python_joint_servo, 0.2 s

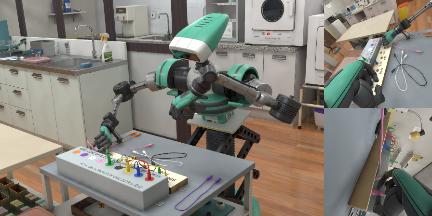R joints 59 68 -59 112 13 -10 -11, 649 -210 45, 91 -10 -41, 17 98 14, 5, tips 13 32 106, 20 60 108, 7 46 62, -10 44 56, -22 42 50. L joints 90 63 -47 112 104 -82 1, 491 168 212, -15 -11 -98, -62 79 1, 1, tips 18 -35 105, 19 -59 106, 7 -43 73, -10 -40 65, -21 -39 59. Torso joints 113. Base. Camera 1573 1043 676, -71 -64 -28, -66 75 -5
right.servo_j([1.030, 1.190, -1.034, 1.949, 0.230, -0.182, -0.199])
right.gripper.move(0.005)
right.move_thumb(0.013, 0.032, 0.106)
right.move_index(0.020, 0.060, 0.108)
right.move_middle(0.007, 0.046, 0.062)
right.move_ring(-0.010, 0.044, 0.056)
right.move_little(-0.022, 0.042, 0.050)
left.servo_j([1.578, 1.101, -0.816, 1.963, 1.822, -1.430, 0.017])
left.gripper.move(0.001)
left.move_thumb(0.018, -0.035, 0.105)
left.move_index(0.019, -0.059, 0.106)
left.move_middle(0.007, -0.043, 0.073)
left.move_ring(-0.010, -0.040, 0.065)
left.move_little(-0.021, -0.039, 0.059)
torso.move(0.113)
base.move(0.000, 0.000, 0.000)

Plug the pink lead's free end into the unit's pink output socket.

right.servo_j([1.132, 1.265, -1.080, 2.041, 0.326, -0.227, -0.215])
right.gripper.move(0.012)
right.move_thumb(0.016, 0.028, 0.106)
right.move_index(0.019, 0.067, 0.107)
right.move_middle(0.007, 0.044, 0.069)
right.move_ring(-0.010, 0.041, 0.060)
right.move_little(-0.021, 0.040, 0.056)
left.servo_j([1.577, 0.982, -0.863, 1.987, 1.843, -1.410, 0.028])
left.gripper.move(0.009)
left.move_thumb(0.017, -0.030, 0.107)
left.move_index(0.018, -0.063, 0.108)
left.move_middle(0.007, -0.044, 0.075)
left.move_ring(-0.010, -0.040, 0.066)
left.move_little(-0.021, -0.039, 0.060)
